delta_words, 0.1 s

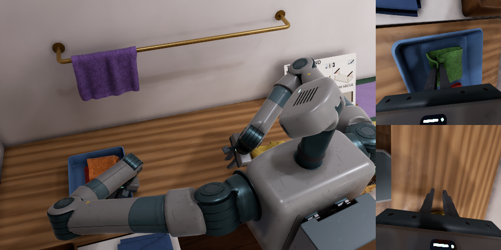R 175 1196 897, -21 94 27, -22 -31 92, 26. L -320 1268 741, -42 90 -9, -88 -43 -19, 8. Base. Camera 2099, 0 73 68, 100 0 0

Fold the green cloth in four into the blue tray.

R right 0 L right 15 down 3 away 1 ccw 1 tipright 1 close 2 B500500500
